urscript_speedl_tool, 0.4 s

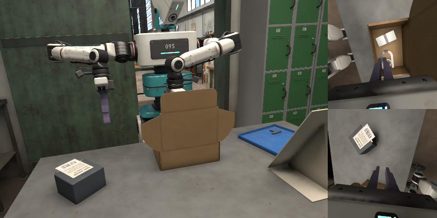R -249 278 845, 6 96 -26, -20 27 94, 22. L 36 332 872, 0 100 1, 22 1 -98, 7. Base. Camera 460, -2 28 96, 100 6 0

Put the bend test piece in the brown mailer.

speedl(in_tool([0.000, 0.000, 0.000, 0.00, 0.00, 0.00]), a=5) # right
rq_move(211) # right
speedl(in_tool([0.001, 0.000, 0.103, 0.00, 0.00, 0.00]), a=5) # left
rq_move(254) # left
set_base([0.000, 0.000, 0.000])
